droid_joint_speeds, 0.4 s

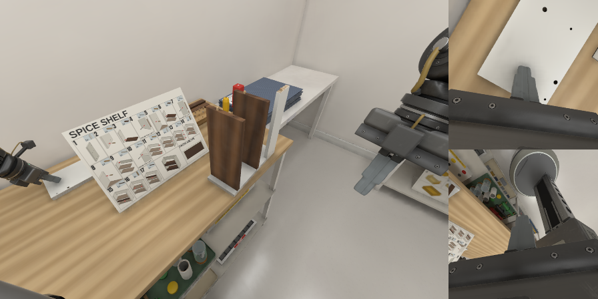R joints 134 36 -106 120 -64 51 46, 378 -175 323, -26 23 -94, -67 -74 0, 0. L joints 101 87 -122 70 -45 18 -111, 432 737 30, 43 -8 -90, -18 -98 0, 0. Torso joints 743. Base. Head 13 42. Camera 131 16 586, 73 17 -67, 22 -98 0

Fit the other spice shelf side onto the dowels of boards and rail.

[0.00, 0.00, 0.00, 0.00, 0.00, 0.00, 0.00, 1.00, 0.00, 0.18, 0.07, -0.07, -0.11, 0.07, -0.26, 1.00, 0.000, 0.000, 0.000, 0.000, 0.00, 0.00]
